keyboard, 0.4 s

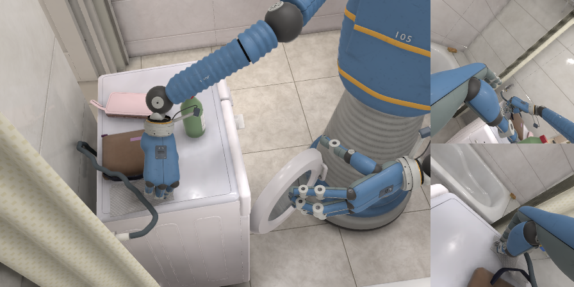R -251 1225 665, -26 97 -3, 14 1 -99, 0, tips 27 63 199, 30 88 202, 11 69 108, -19 66 95. L 193 989 589, -84 16 52, 53 -2 85, 154, tips 26 17 196, 37 -167 199, 7 -168 200, -22 -169 194. Camera 2214, -5 82 56, 100 7 0

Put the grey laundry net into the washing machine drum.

R> d14 r30 w2 k1 j3 middle 0 2 -4 ring 0 2 -4
